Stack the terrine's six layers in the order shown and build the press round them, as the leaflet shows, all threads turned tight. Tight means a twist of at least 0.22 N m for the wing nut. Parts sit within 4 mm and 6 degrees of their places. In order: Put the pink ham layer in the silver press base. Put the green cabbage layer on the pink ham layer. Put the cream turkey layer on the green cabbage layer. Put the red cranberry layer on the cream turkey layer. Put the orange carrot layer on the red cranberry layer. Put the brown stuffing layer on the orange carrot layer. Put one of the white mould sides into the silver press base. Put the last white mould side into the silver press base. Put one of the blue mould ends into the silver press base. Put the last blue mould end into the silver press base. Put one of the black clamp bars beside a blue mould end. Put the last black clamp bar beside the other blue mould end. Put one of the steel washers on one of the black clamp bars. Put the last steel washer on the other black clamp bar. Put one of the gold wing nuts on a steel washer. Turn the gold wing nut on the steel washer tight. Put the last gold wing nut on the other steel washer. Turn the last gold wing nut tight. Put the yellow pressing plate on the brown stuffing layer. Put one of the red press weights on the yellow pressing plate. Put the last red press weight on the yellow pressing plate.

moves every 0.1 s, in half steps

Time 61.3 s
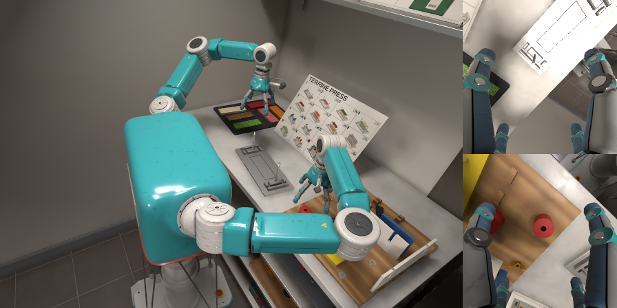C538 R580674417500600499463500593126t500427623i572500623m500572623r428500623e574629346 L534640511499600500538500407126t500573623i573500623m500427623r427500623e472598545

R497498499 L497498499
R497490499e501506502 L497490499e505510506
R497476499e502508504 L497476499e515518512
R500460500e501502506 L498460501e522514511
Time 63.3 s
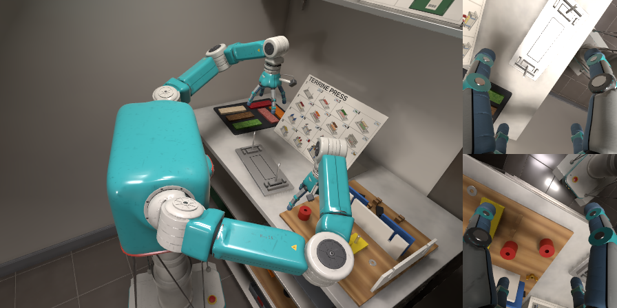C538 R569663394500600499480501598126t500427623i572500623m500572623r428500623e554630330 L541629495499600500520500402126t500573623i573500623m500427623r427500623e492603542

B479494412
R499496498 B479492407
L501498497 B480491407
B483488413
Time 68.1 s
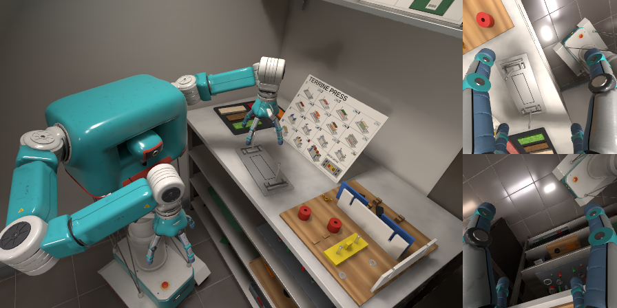C538 R468663361499600500564501576126t500427623i572500623m500572623r428500623e405629333 L529628445500600501436500423126t500573623i573500623m500427623r427500623e538603509

B476461504
L503500496
hold
R499500494
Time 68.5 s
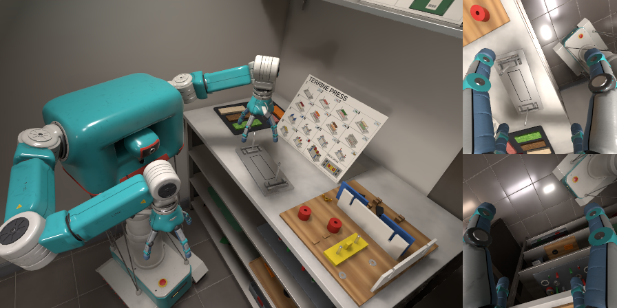C538 R465663361499600500565500576126t500427623i572500623m500572623r428500623e402629336 L527629446500600501436501424126t500573623i573500623m500427623r427500623e534603513

hold
hold
hold
hold
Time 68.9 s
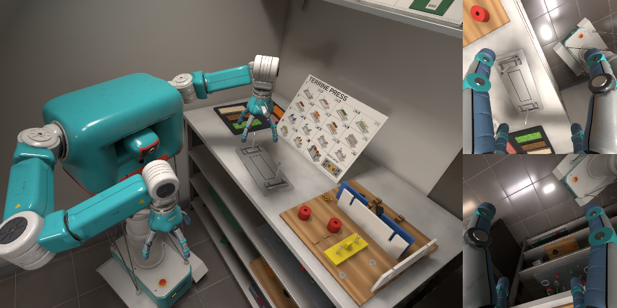C538 R464663362499600500565501576126t500427623i572500623m500572623r428500623e401629336 L527629446500600501435500424126t500573623i573500623m500427623r427500623e534603512

hold
hold
hold
B501500502
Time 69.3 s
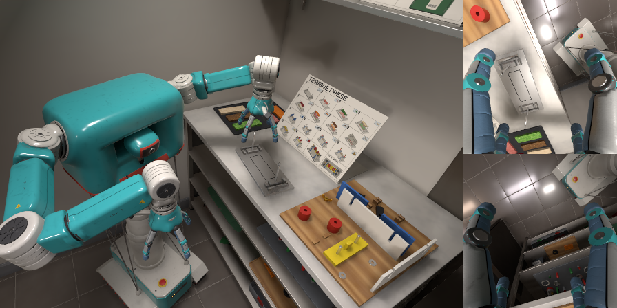C538 R465663362499600500565501576126t500427623i572500623m500572623r428500623e401629336 L527629446500600501435500424126t500573623i573500623m500427623r427500623e534603512

B507500513
B513501523
B515501533
R500498500 L498496501 B513501543
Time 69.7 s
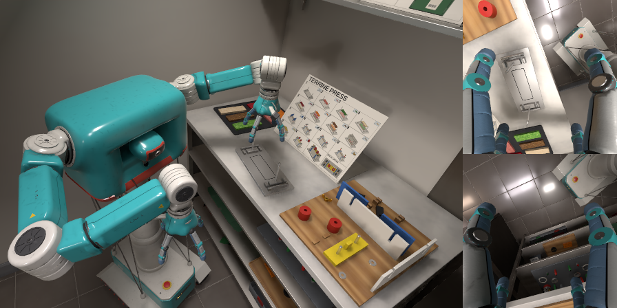C538 R477663361499600500560500580126t500427623i572500623m500572623r428500623e412630332 L533629449500600501441501419126t500573623i573500623m500427623r427500623e536603515

B506503526
hold
R490496498 L492496497
L496496497
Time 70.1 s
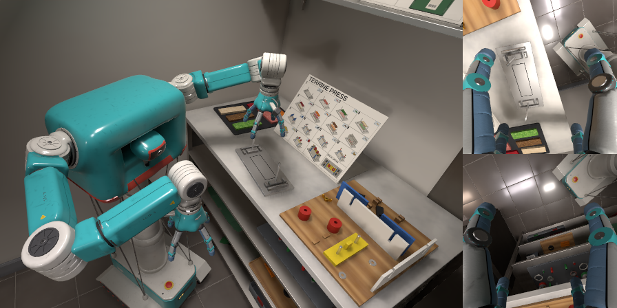C538 R479663363499600500557500582126t500427623i572500623m500572623r428500623e419629331 L533628453500600501443500418126t500573623i573500623m500427623r427500623e534603519

hold
hold
hold
L498490514t500496500i496500500m500504500r504500500e495488516 B500500500
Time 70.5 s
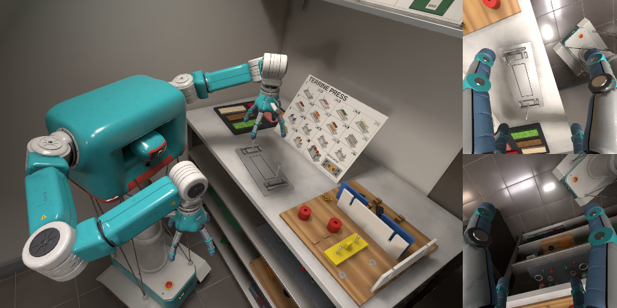C538 R480663362499600500557500582126t500427623i572500623m500572623r428500623e419629331 L533629453500600501443500418126t500573623i573500623m500427623r427500623e534603519

L503490532t500488500i488500500m500512500r512500500e490480537
L506506564500498500500t500488500i488500500m500512500r512500500e483486573
L507528593500494500500t500490500i489500500m500511500r511500500e479504600
L510542612500494500500t500494500i489500500m500511500r511500500e469514616
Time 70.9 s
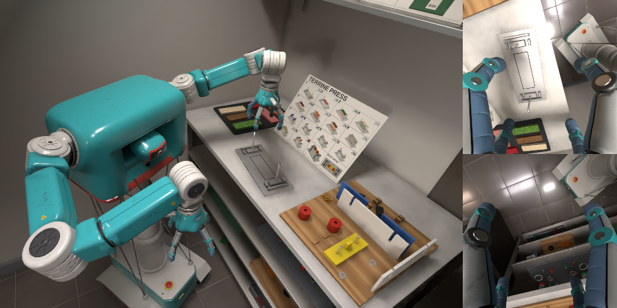C538 R480663363499600500557500582126t500427623i572500623m500572623r428500623e419629331 L535632468500600501445500416104t500559623i559500623m500441624r441500623e531601533

L512548617500494500500t500495500i491500500m500509500r509500500
L512550620500494500500t500495500i496500500m500504500r504500500
L512548620502494499500t500494500i497500500m500503500r503500500
L512548620502494499500t500499501i490500500m500510500r510500500
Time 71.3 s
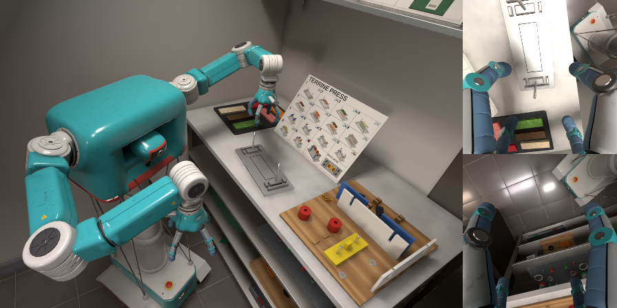C538 R480663363499600500557501582126t500427623i572500623m500572623r428500623e419629331 L538643494500600501449500414091t500552624i552500623m500448624r448500624e519603559

L513548619502494499500t500501500i498500500m500502500r502500500
L515548618500494500500t500498500i495500500m500505500r505500500
L518548619500496500500t500497499i503500500m500497500r497500500
L520550618502496499500
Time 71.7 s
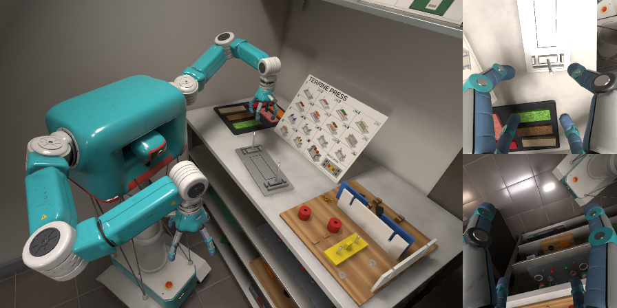C538 R480663363499600500557501582126t500427623i572500623m500572623r428500623e419629331 L541655519499600500453500412085t500551623i548500624m500452624r452500624e499600575

L523550616502494499500e431486533
L525548615500494500500
L526548617499494498500
L526550617500494500500
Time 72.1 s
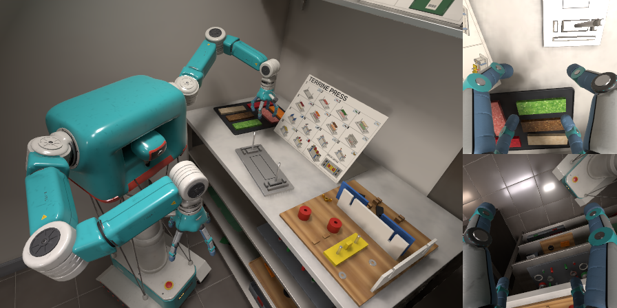C538 R480663363499600500557501582126t500427623i572500623m500572623r428500623e419630331 L546665541500600500456500410087t500550623i550500624m500450624r450500624e486597580

L528548616500494500500
L531548614502496499500
L533550613502496499500
L535550612500494500500
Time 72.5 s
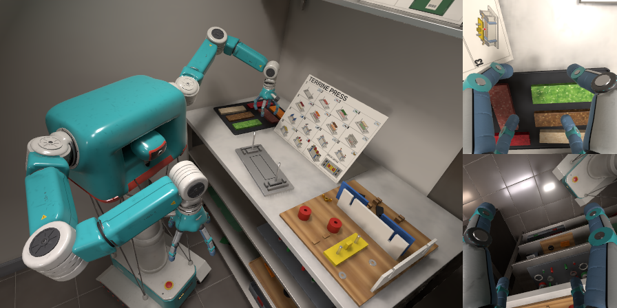C538 R480663363499600500557500582126t500427623i572500623m500572623r428500623e419629331 L553676566500600500460500408087t500550623i550500624m500450624r450500624e486597580

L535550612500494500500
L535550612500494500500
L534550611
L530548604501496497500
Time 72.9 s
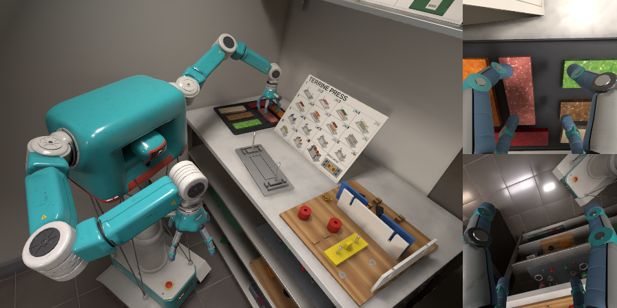C538 R480663363499600500557500582126t500427623i572500623m500572623r428500623e419629331 L561689594499600500464499407087t500550623i550500624m500450624r450500624e496603578

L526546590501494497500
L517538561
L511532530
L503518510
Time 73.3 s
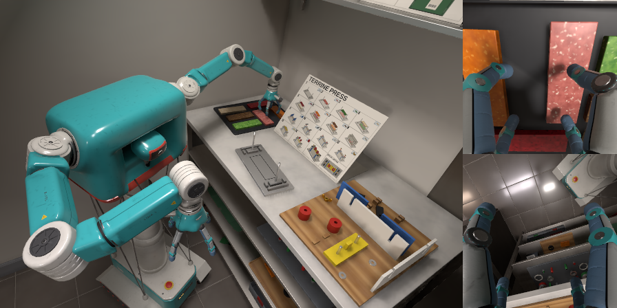C538 R480663363499600500557501582126t500427623i572500623m500572623r428500623e419629331 L564697605500600500466500406087t500550623i550500624m500450624r450500624e506612574

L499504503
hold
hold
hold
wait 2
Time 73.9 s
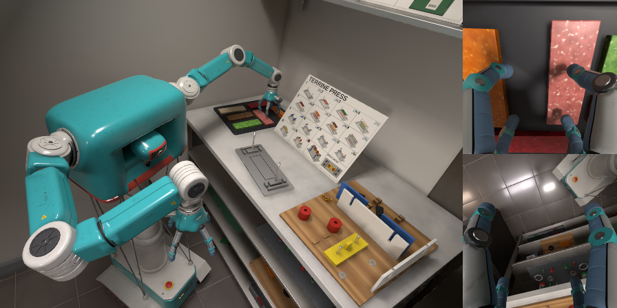C538 R480663363499600500557501582126t500427623i572500623m500572623r428500623e419629331 L564697605500600500466500406087t500550623i550500624m500450624r450500624e506612574

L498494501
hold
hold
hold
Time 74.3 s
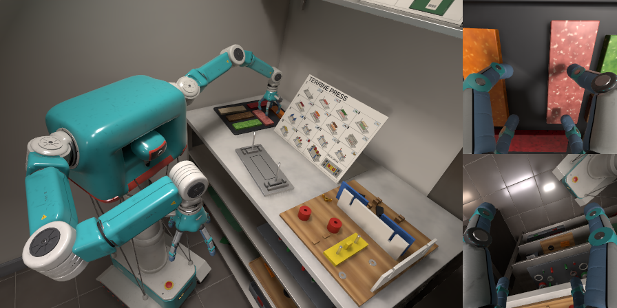C538 R480663363499600500557501582126t500427623i572500623m500572623r428500623e419629331 L564697605500600500466500406087t500550623i550500624m500450624r450500624e506612574

L495486496500498500500
L494476492500490500500
L494480492500472500500
L497490495500454500500
